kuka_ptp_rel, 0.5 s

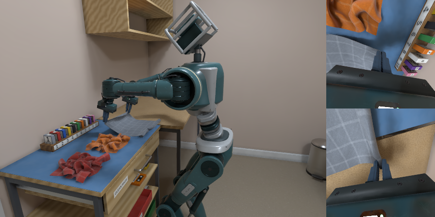R joints 88 36 -102 69 -95 64 -60, 625 -249 872, 27 2 -96, 96 10 27, 10. L joints 89 10 -101 64 81 -72 -27, 605 45 894, 26 2 -97, 96 12 26, 2. Torso joints 377. Base. Camera -217 1005 1303, 38 -88 -27, -92 -39 -2

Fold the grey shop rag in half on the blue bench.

R: PTP_REL {A1 -2.99, A2 -2.99, A3 0.59, A4 -6.15, A5 -3.31, A6 -7.89, A7 -0.95}
R: GRIP(4.1)
L: PTP_REL {A1 -3.27, A2 -3.52, A3 -0.91, A4 -9.65, A5 -5.51, A6 6.91, A7 -2.95}
L: GRIP(0.0)
